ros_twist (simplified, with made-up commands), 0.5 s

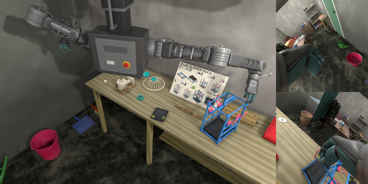R 49 -821 294, 0 -1 -100, -98 18 0, 10, tips 15 35 124, 24 59 125, 6 61 125, -10 42 56. L 113 523 453, -1 1 -100, 95 -30 -1, 26, tips 15 -26 124, 24 -68 126, 6 -67 125, -10 -40 66. Base. Camera -968 -420 1078, 74 25 -63, 29 -96 -3

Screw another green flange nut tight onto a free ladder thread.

right_twist: {linear: {x: -0.005, y: 0.000, z: 0.000}, angular: {x: 0.00, y: 0.01, z: -1.67}}
right_gripper: {position: 0.000}
right_thumb: {thumb_x: 0.000, thumb_y: 0.000, thumb_z: 0.000}
right_index: {index_x: 0.000, index_y: 0.000, index_z: 0.000}
right_middle: {middle_x: 0.000, middle_y: 0.000, middle_z: 0.000}
right_ring: {ring_x: 0.000, ring_y: 0.000, ring_z: 0.000}
left_twist: {linear: {x: 0.000, y: 0.000, z: 0.000}, angular: {x: 0.00, y: 0.00, z: 0.00}}
left_gripper: {position: 0.027}
left_thumb: {thumb_x: 0.000, thumb_y: 0.000, thumb_z: 0.000}
left_index: {index_x: 0.000, index_y: 0.000, index_z: 0.000}
left_middle: {middle_x: 0.000, middle_y: 0.000, middle_z: 0.000}
left_ring: {ring_x: 0.000, ring_y: 0.000, ring_z: 0.000}
cmd_vel: {linear: {x: 0.000, y: 0.000}, angular: {z: 0.000}}
